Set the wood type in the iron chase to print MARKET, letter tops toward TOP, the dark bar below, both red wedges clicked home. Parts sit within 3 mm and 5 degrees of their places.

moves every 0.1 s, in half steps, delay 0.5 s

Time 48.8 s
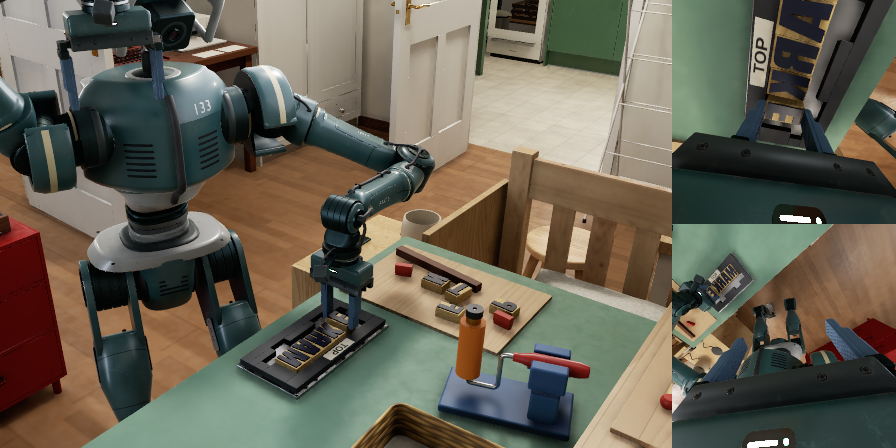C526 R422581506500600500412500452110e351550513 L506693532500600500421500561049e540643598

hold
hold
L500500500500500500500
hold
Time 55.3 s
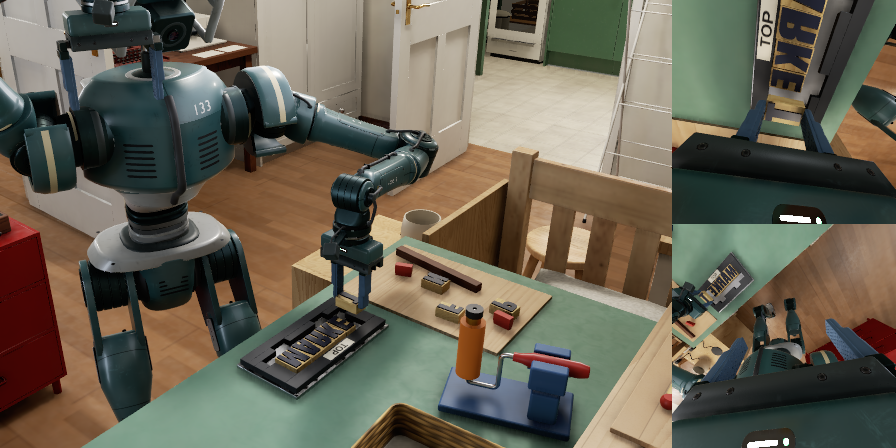C526 R422581506500600500412500452110e351550513 L510686538500600500421500562049e543638605

L501504502
L501508502
L500512500
L502512499
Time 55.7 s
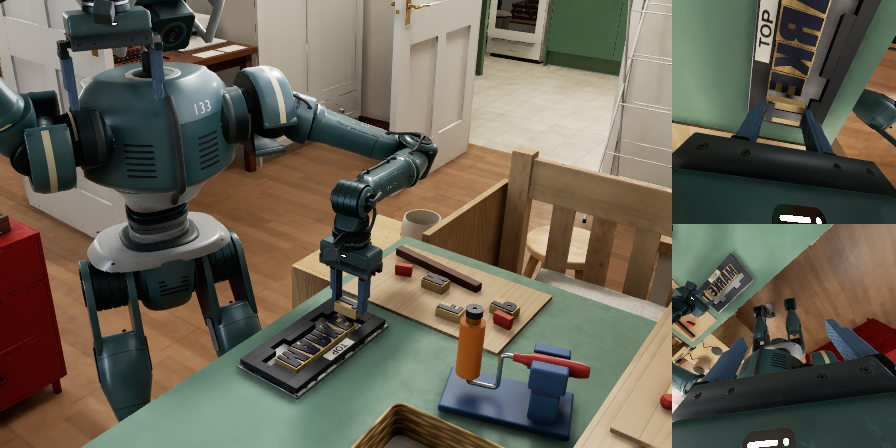C526 R422581506500600500412500452110e351550513 L510688538499600500421500561049e543638605

L499510496
L497508497
L497506497
L499504498
L500508500
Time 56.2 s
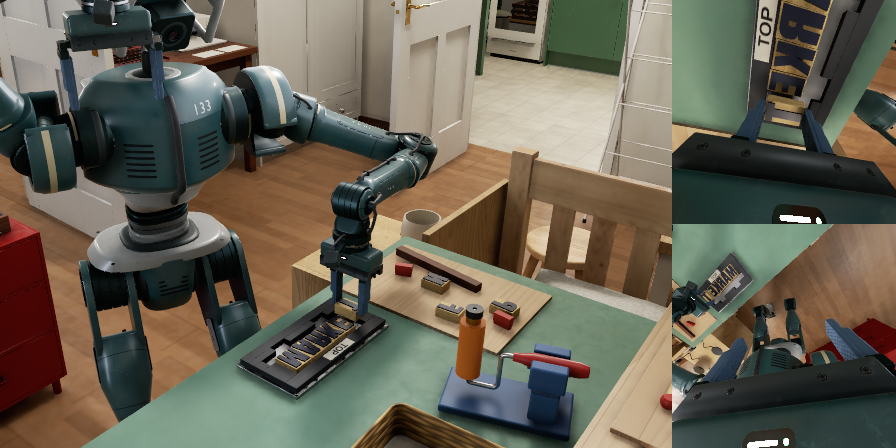C526 R422581506500600500412500452110e351550513 L510690538499600500421500561049e542639606

L502514499
L502516499
L502512499
L502508499
